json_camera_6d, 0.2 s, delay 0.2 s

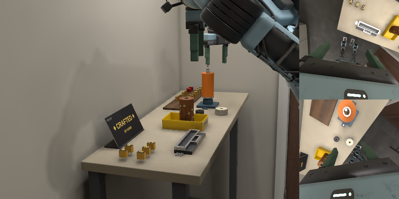R 291 -168 1639, 3 97 23, 92 -12 36, 74. L 135 -128 1055, 4 97 23, 25 -23 94, 110. Base. Camera 443, -4 -97 -23
{"right": {"position": [0.291, -0.168, 1.639], "rotation": [-0.381, -0.201, 0.903, 0.924, -0.117, 0.364], "gripper": 0.074}, "left": {"position": [0.135, -0.128, 1.055], "rotation": [-0.969, -0.019, 0.248, 0.246, -0.229, 0.942], "gripper": 0.110}, "base": [0.000, 0.000, 0.000]}

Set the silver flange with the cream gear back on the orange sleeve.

{"right": {"position": [0.306, -0.110, 1.597], "rotation": [-0.638, -0.153, 0.754, 0.769, -0.173, 0.615], "gripper": 0.074}, "left": {"position": [0.135, -0.128, 1.055], "rotation": [-0.969, -0.020, 0.248, 0.246, -0.229, 0.942], "gripper": 0.110}, "base": [0.000, 0.000, 0.000]}
